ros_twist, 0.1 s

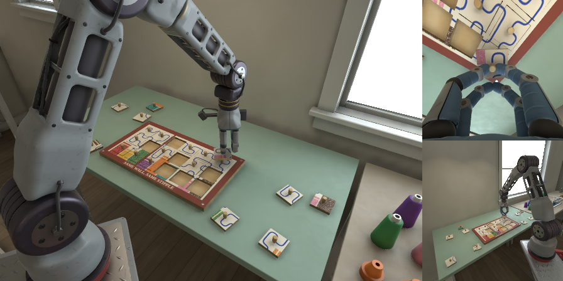R 479 -482 76, -5 -3 -100, 93 -37 -4, 6, tips 18 -11 147, 18 11 147, -18 5 145, -18 -6 145. Base. Camera -123 -160 604, 74 -32 -59, -39 -92 1

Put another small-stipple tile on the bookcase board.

twist: {linear: {x: -0.007, y: 0.247, z: 0.006}, angular: {x: -0.05, y: 0.04, z: 1.54}}
gripper: {position: 0.000}
thumb: {thumb_x: 0.000, thumb_y: 0.000, thumb_z: 0.000}
index: {index_x: 0.000, index_y: 0.000, index_z: 0.000}
middle: {middle_x: 0.000, middle_y: 0.000, middle_z: 0.000}
ring: {ring_x: 0.000, ring_y: 0.000, ring_z: 0.000}
cmd_vel: {linear: {x: 0.000, y: 0.000}, angular: {z: 0.00}}
